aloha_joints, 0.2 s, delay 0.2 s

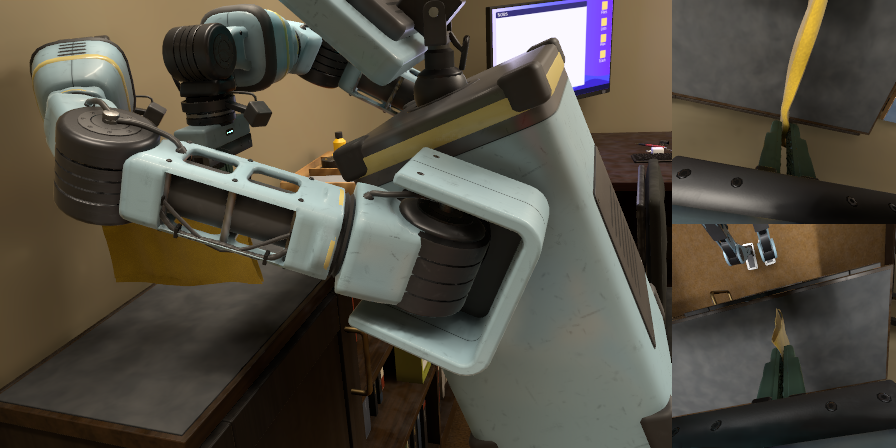R joints 143 -7 -89 79 122 -93 88, 363 124 183, 0 -1 -100, 0 100 -1, 2. L joints 133 21 -88 72 106 -105 53, 549 124 182, 0 0 -100, 0 100 0, 8. Torso joints 451. Base. Camera -100 817 429, 38 -87 -33, -93 -37 -10
[2.315, 0.365, -1.544, 1.250, 1.859, -1.824, 0.928, 0.07, 2.505, -0.130, -1.550, 1.377, 2.131, -1.630, 1.528, 0.02, 0.451, 0.000, 0.000, 0.000]

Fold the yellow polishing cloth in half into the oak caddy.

[2.315, 0.364, -1.544, 1.248, 1.858, -1.824, 0.927, 0.05, 2.504, -0.130, -1.551, 1.377, 2.131, -1.630, 1.528, 0.01, 0.451, 0.001, -0.059, 0.000]
